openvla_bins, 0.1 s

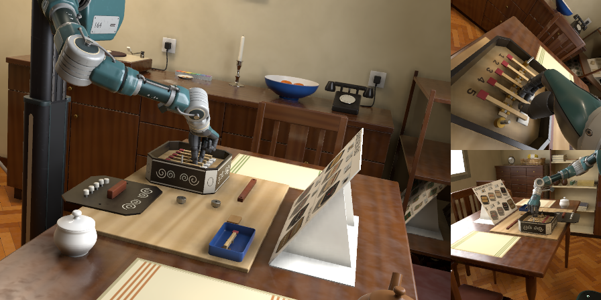R -87 31 1550, -11 95 31, 28 -27 92, 7, tips 15 35 125, 24 57 126, 7 57 126, -10 43 56, -22 41 51. Base. Camera 1321, 13 -95 -28

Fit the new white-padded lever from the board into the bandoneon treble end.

128 128 128 128 128 128 36 128 128 128 128 129 128 128 129 128 128 128 128 128 128 128 128 128 128
